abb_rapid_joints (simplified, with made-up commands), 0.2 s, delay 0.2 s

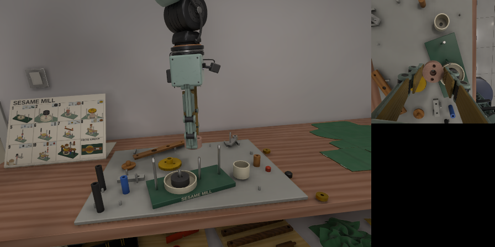R joints 56 36 107 1 37 48, 449 -612 147, 1 -1 -100, -97 24 -2, 53. Torso joints 160. Base. Camera -128 -547 372, 95 -7 -30, -10 -99 -6
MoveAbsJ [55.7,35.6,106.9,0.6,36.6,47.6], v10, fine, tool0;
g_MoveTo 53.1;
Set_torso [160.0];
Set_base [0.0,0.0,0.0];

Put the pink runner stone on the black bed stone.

MoveAbsJ [57.2,33.0,114.0,0.4,32.9,28.8], v200, fine, tool0;
g_MoveTo 49.6;
Set_base [-0.1,-0.2,0.0];
